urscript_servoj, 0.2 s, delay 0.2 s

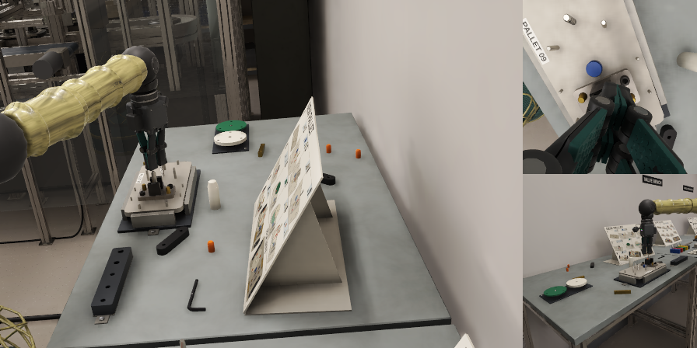R joints 112 72 72 120 -83 -89 26, 615 -379 129, 1 0 -100, 36 -93 0, 0. Torso joints 613. Base. Camera 227 -1653 672, 42 80 -42, 86 -50 -8
servoj([1.9544, 1.2486, 1.2542, 2.0861, -1.4504, -1.5496, 0.4453])
rq_move(255)
set_torso([0.613])
set_base([0.000, 0.000, 0.0000])

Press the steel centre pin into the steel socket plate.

servoj([1.9076, 1.2515, 1.2666, 2.0868, -1.4783, -1.5288, 0.4455])
set_base([0.000, 0.000, -0.0001])
